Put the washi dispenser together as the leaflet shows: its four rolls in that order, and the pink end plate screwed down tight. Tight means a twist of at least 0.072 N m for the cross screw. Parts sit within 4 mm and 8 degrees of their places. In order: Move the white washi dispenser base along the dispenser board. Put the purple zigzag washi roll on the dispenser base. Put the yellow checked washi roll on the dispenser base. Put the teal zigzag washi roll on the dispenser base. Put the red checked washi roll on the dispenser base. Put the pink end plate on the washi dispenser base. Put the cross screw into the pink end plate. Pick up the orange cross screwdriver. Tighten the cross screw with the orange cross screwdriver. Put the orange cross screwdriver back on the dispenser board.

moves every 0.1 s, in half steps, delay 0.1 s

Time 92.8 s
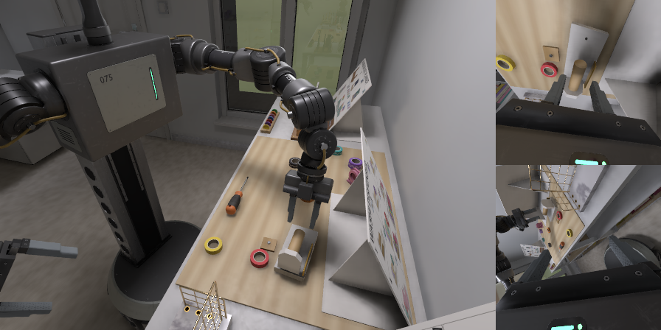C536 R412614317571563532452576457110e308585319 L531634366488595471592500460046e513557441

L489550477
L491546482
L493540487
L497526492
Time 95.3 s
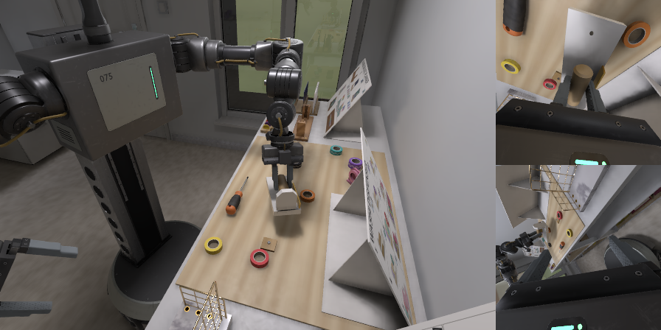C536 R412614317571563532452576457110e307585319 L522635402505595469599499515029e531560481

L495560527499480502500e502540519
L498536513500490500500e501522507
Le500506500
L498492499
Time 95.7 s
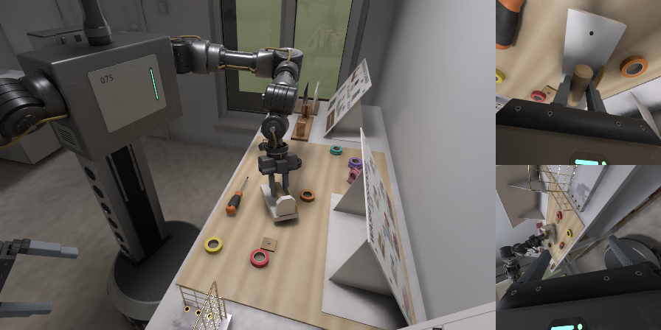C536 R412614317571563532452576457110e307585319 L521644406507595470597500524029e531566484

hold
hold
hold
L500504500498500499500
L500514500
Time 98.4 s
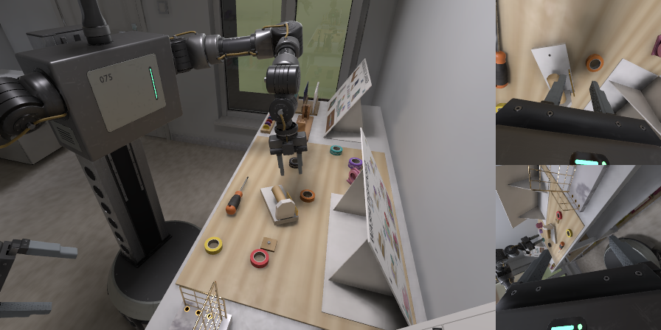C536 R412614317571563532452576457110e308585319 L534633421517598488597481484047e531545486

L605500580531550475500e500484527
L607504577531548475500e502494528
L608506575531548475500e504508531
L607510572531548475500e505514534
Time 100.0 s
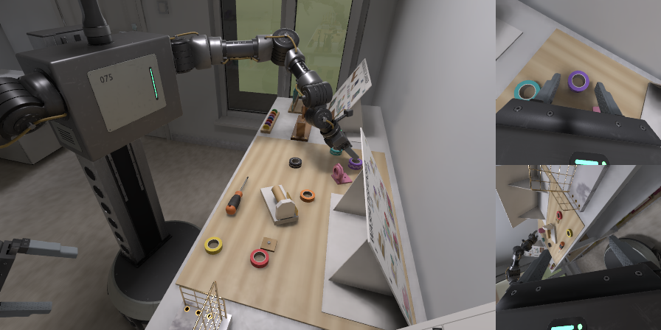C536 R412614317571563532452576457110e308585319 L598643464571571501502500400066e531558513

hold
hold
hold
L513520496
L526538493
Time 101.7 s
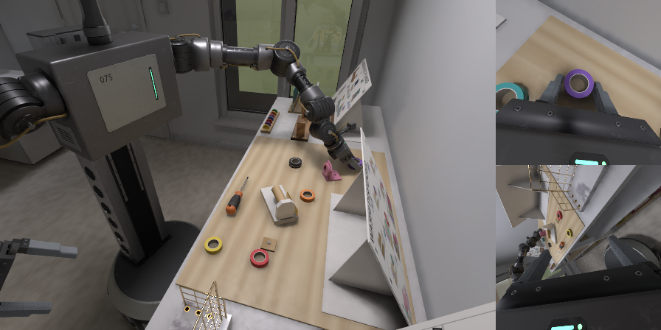C536 R412614317571563532452576457110e308585319 L603656463571571501502500400049e532567507

hold
L500500500500500500493
L500500500500500500504
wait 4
L490468497499500502500
L477438493493494505500
L447418484475476519500
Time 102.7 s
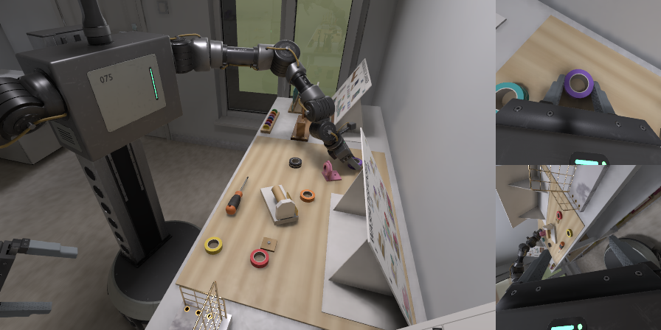C536 R412614317571563532452576457110e308585319 L602653463570571501502499400048e532563509

L418424476459458533500e496450525
L394438466450448542500e495458522
L377454460448446545500e494470524
L368472455449448544500e496490525
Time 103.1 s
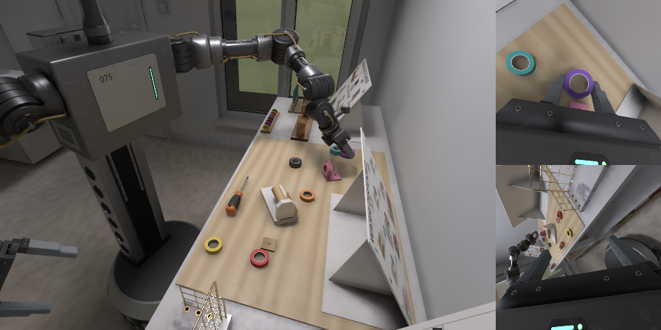C536 R412614317571563532452576457110e308585319 L588640459557582497526478406048e531556513

L364480454450450542500e495496527
L365492452452452541500e497508523
L365498447452452541500e494512526
L365504443452452541500
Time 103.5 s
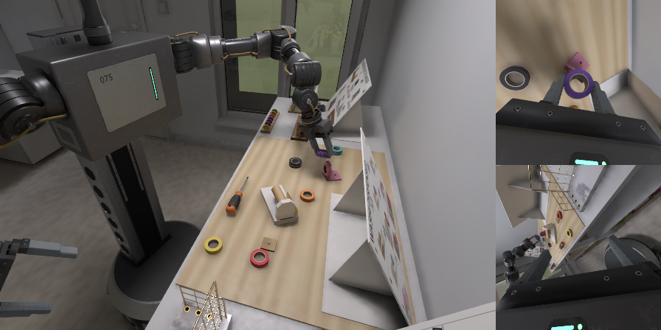C536 R412614317571563532452576457110e308584319 L560636448535592481566461436048e530556520

L366512441451452540500
L370516438448450541500
L375522437446448544500
L386526433442444547500e489566526
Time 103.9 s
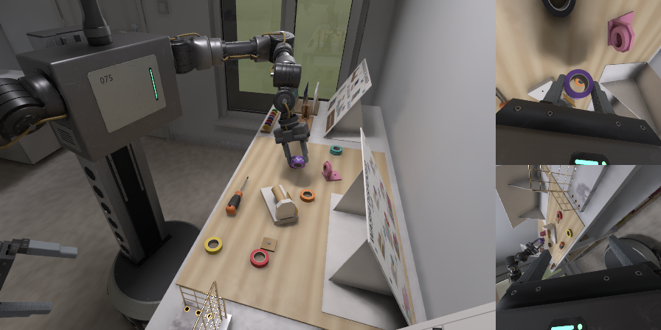C536 R412614317571563532452576457110e308585319 L538637438523590463588465470048e529561523

L406530432441444546500e482580527
L433532437448450541500e481584524
L463532450457460532500e479578519
L484520469474476520500
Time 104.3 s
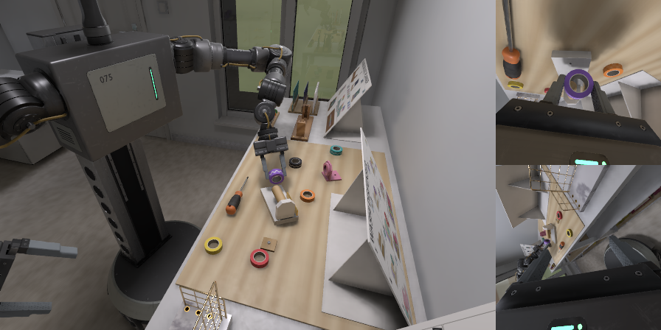C536 R412614317571563532452576457110e308585319 L519643425517577438599489513048e526575527

L495510488
hold
hold
hold
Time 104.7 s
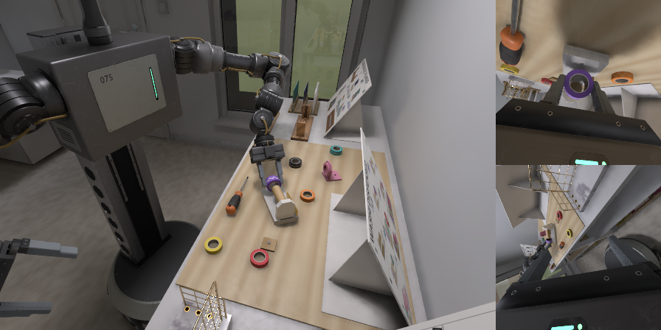C536 R412614317571563532452576457110e308585319 L517646421517571432597500524048e525581528

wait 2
L501500489
L504498479
L507498472
L508500471
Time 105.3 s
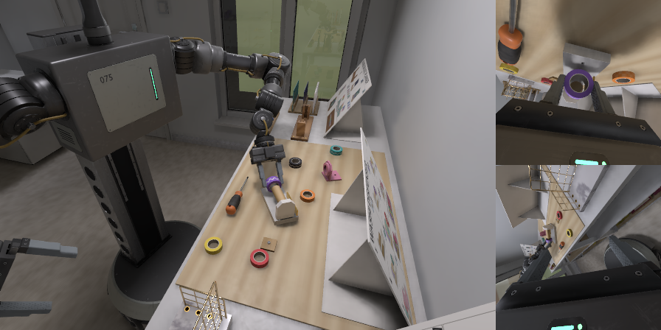C536 R412614317571563532452576457110e308585319 L518646418517571432597500524048e526581525

L510500462
L509500451
L514500442
L513500439
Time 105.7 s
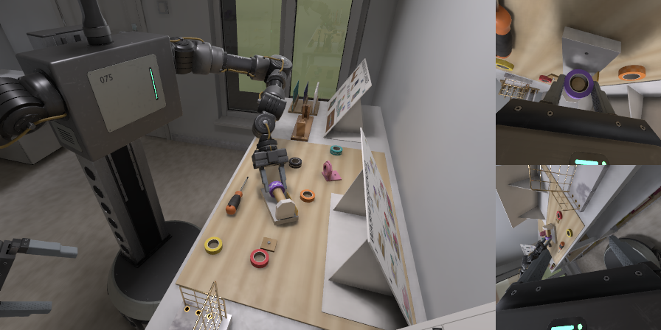C536 R412614317571563532452576457110e308585319 L520646412517571432597500524048e527582519

L515500440
L513500444
L510500458
L507500472
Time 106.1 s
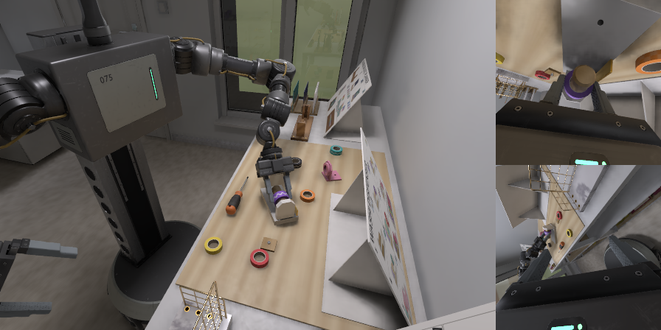C536 R412614317571563532452576457110e308585319 L523646399517571432597500524048e529583506

L502500487
hold
L501500498
hold
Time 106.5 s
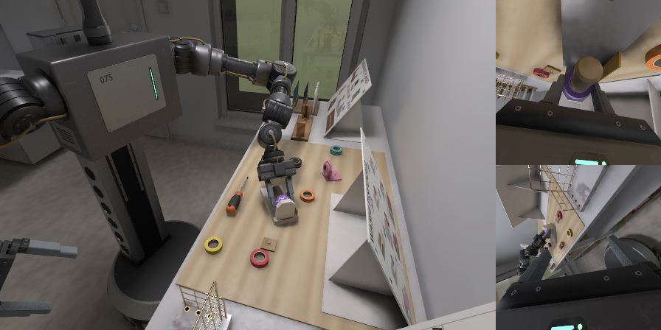C536 R412614317571563532452576457110e308585319 L523646397517571432597500524048e529583504

hold
L501500498500500500510
L501500498500500500509
hold
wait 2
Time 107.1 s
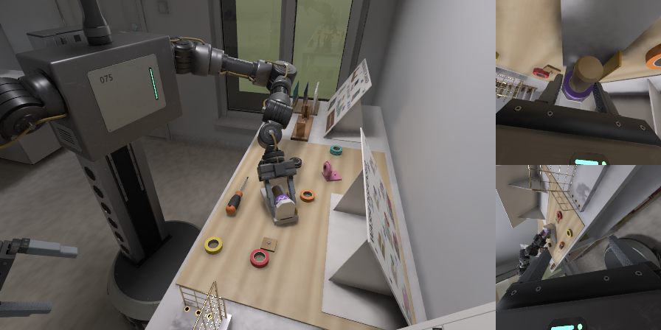C536 R412614317571563532452576457110e308585319 L523646396517571432597500524057e529583504

hold
L497470510e505476507
L495442515502504496500e511452510
L485430512505522480500
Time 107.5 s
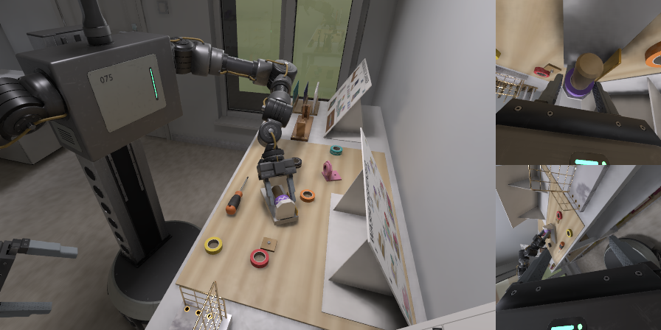C536 R412614317571563532452576457110e308585319 L523642397517571432597500524057e529582504

L471444503510546462500
L458460490515566445500
L448474478517578435509
L437486470517582430500e505466437
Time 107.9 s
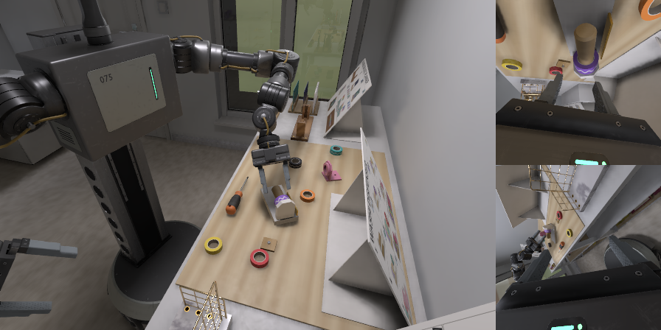C536 R412614317571563532452576457110e308585319 L516632397514572432593467483057e532571501

L429492464517582430500e503466423
L422498460517584430500e495466408
L417502456519584431500
L416506453519582431500
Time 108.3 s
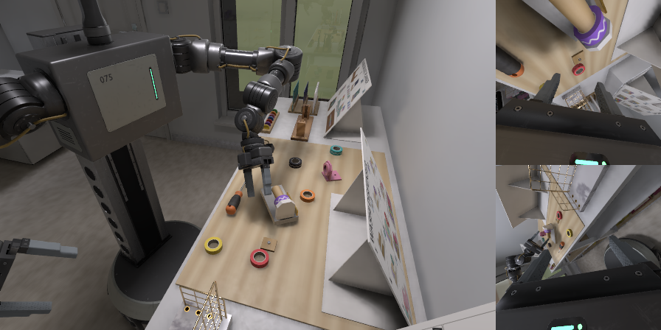C536 R412614317571563532452576457110e308585319 L501631389510575435544438436066e531564483

L415510450517582430500
L417516451517584430500
L422520451517584430500e453474380
L429524455517582430500e444472384
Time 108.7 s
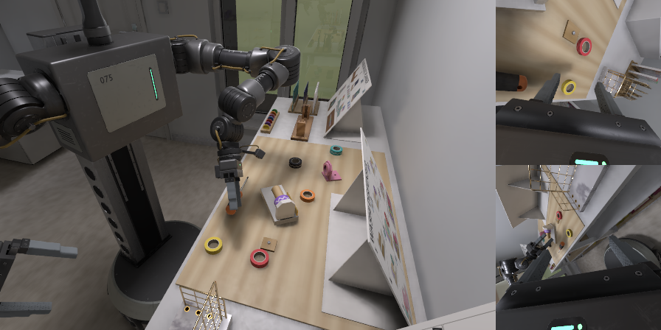C536 R412614317571563532452576457110e308585319 L487633380510578438481440422066e526561465

L434528458517582430500
L445530463517582430500
L458532468518580433500
L472532475514570442500
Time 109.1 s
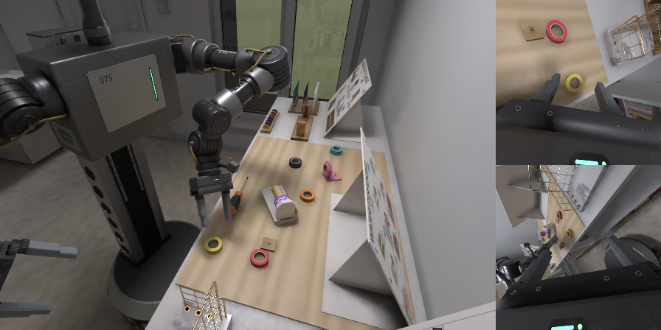C536 R412614317571563532452576457110e308585319 L475639372514580441421473445066e515557444

L484532483511554456500
L493520492506530474500
hold
L500500500
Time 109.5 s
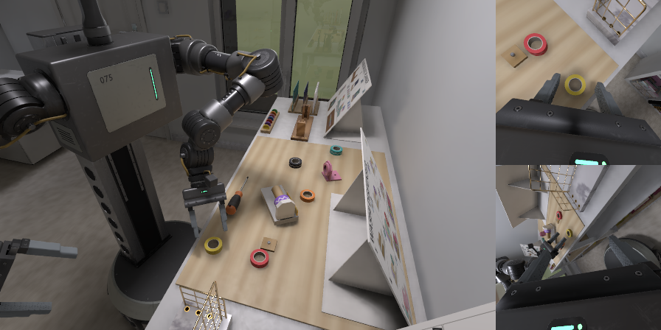C536 R412614317571563532452576457110e308585319 L472644369517580442404500473066e509557436

hold
hold
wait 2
L500520500e498512499
L503540499e500528500
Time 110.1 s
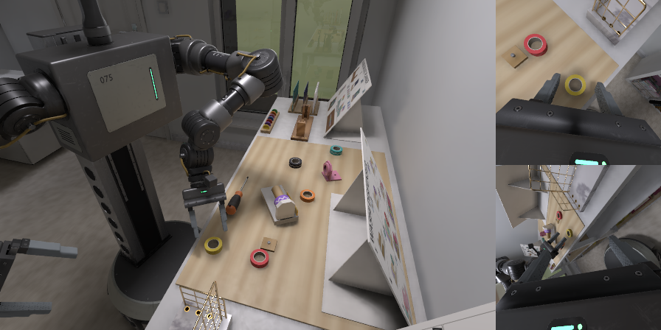C536 R412614317571563532452576457110e308585319 L472644368517580442404500472066e508558435

L503552499
L501548498
L502538496
L503530495
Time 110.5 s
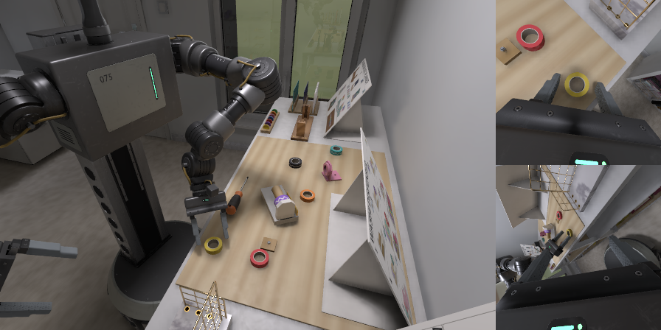C536 R412614317571563532452576457110e307585319 L472653368517580442404500472066e508564435

L502518496
hold
hold
L499500502500500500477
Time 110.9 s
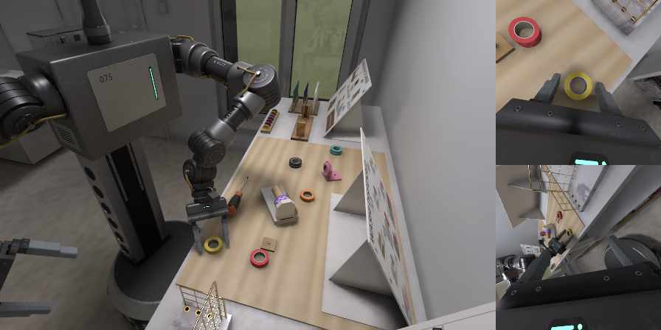C536 R412614317571563532452576457110e308585319 L472657367517580442404500472066e508567435

hold
hold
hold
hold
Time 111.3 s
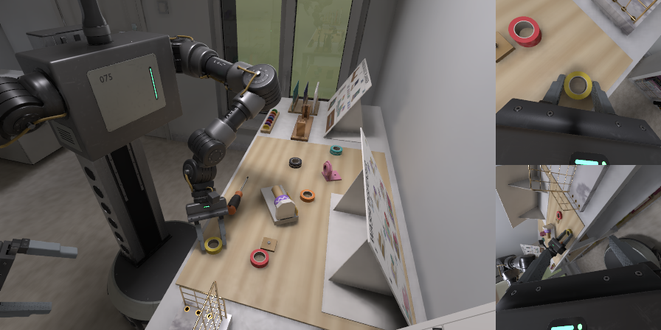C536 R412614317571563532452576457110e308585319 L472657367517580442404500472049e508567435

hold
L504468506499498502493
L510438516497492510500
L522420531491468531500
L529430548486444554500e559474577
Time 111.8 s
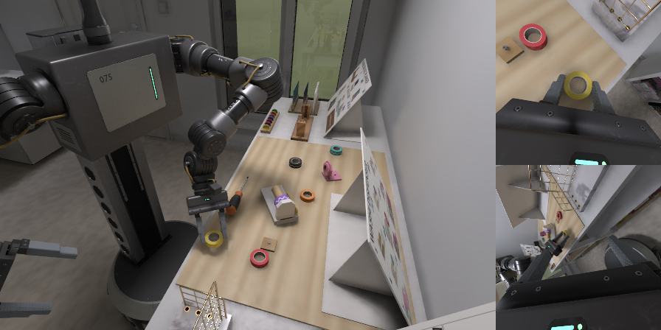C536 R412614317571563532452576457110e308585319 L474647370515580441407491465049e512562440

L539440560484430568500e569488602
L546452568482426571500e568506622
L553464576481426573500e570518645
L557474583481426573500
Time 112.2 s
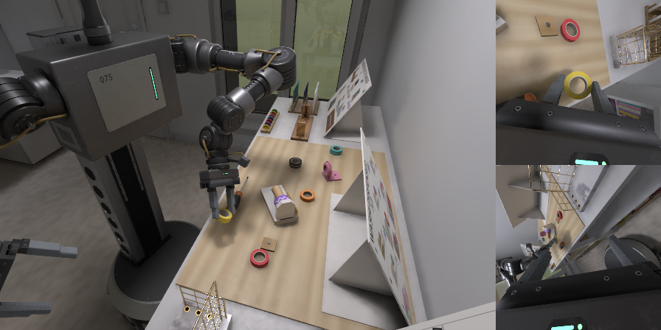C536 R412614317571563532452576457110e308585319 L482637383508577437448449431049e525561463

L563482588481426573500
L565490589481426573500
L567498588483424574500
L568504584481426573500
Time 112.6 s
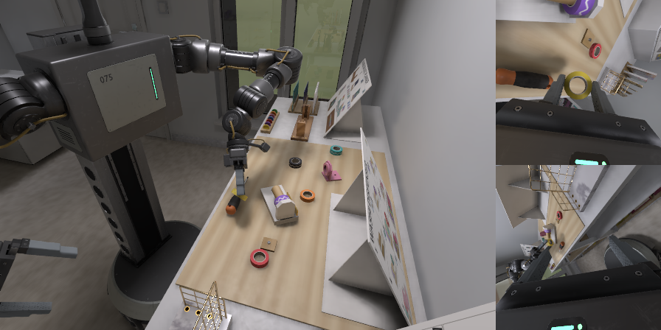C536 R412614317571563532452576457110e308585319 L495635401505571430517430430049e532570498

L566510578481426573500e480538658
L566516574482426571500
L562520563482424571500
L558524554481424573500
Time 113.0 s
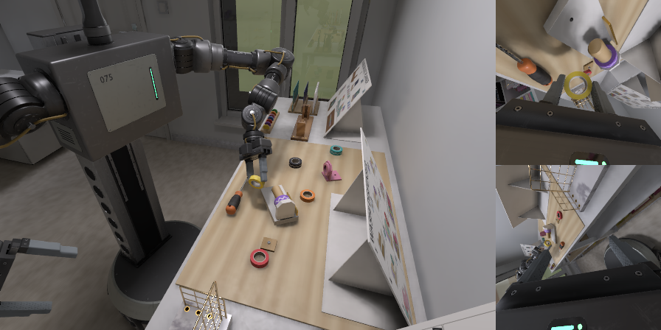C536 R412614317571563532452576457110e308585319 L507637415509565424577447464049e527577525

L548528538479426572500
L544530524481428569500
L532532507485438560500
L525530495488452546500e497520492
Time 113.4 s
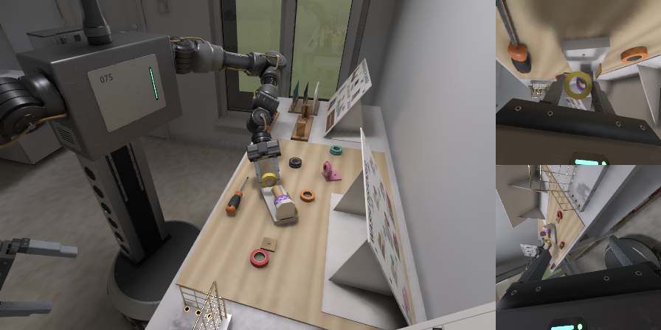C536 R412614317571563532452576457110e308585319 L515642421516561422598484508049e522581534

L513520493494474526500e499514488
L504508496e501504494
hold
hold
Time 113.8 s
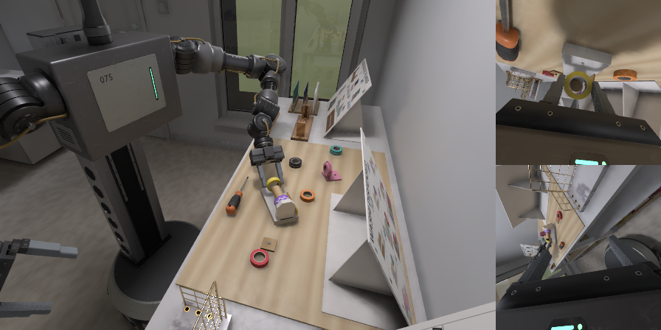C536 R412614317571563532452576457110e308585319 L518646420519560422597500524049e522584533

hold
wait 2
L503500490
L504500479
L507500472
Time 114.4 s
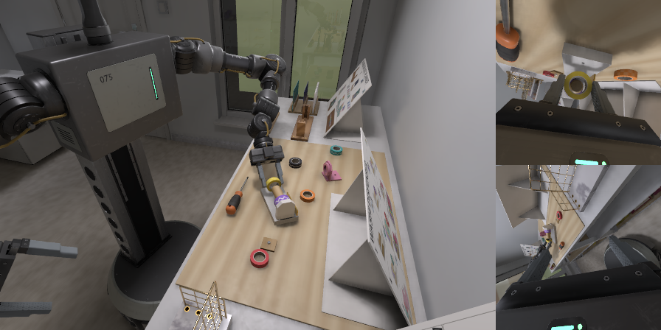C536 R412614317571563532452576457110e308585319 L518646419519560422597500524049e522584533

L507500472
L508500462
L511498452
L513500444
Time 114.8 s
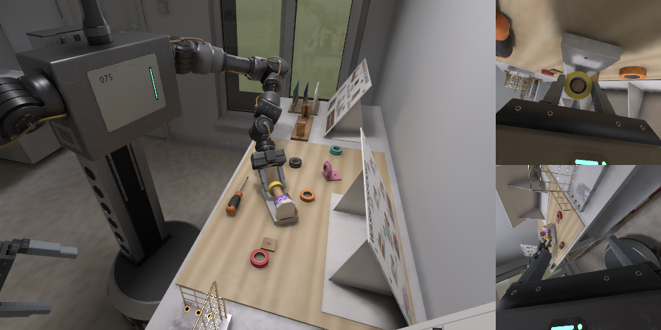C536 R412614317571563532452576457110e308585319 L519646412519560422597500524049e525586524

L514500446
L510500458
L507498472
L504498488
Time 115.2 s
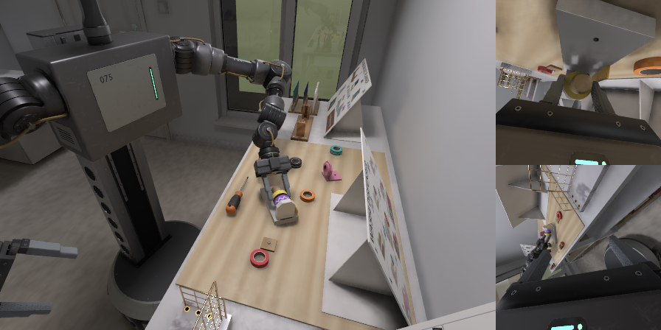C536 R412614317571563532452576457110e308585319 L522646403519560423597500524049e527586516

hold
hold
hold
L499500497498500499510
L499500497498500499508
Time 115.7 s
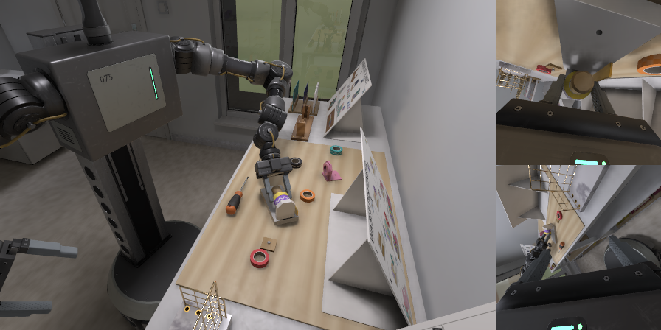C536 R412614317571563532452576457110e308585319 L522646402519560423597500524049e527586516

hold
hold
hold
hold
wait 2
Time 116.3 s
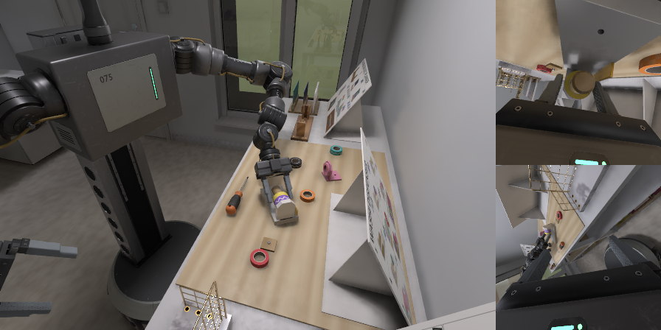C536 R412614317571563532452576457110e307585319 L522646401519560422597500524057e527587515

L498470508e507474508
L499440520503502499500e511448514
L508418538515510492500e517410515
L519424555531522482500
